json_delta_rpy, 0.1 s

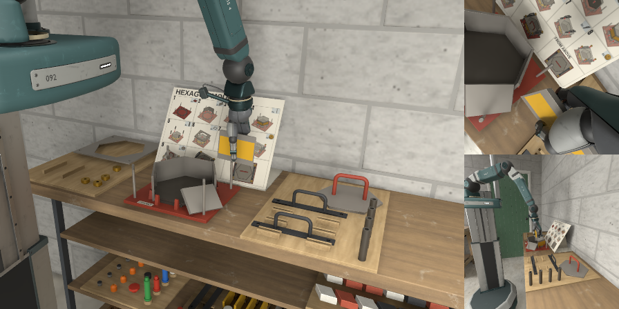R 291 457 172, 5 -50 -86, 3 86 -50, 0, tips 21 61 113, 23 76 97, 5 76 103. Base. Camera 545 -494 553, -25 90 -35, 96 27 3

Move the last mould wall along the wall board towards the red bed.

{"arm": {"position": {"x": 17.8, "y": 4.6, "z": -1.6}, "rotation": {"roll": 0.5, "pitch": -0.5, "yaw": 0.1}}}
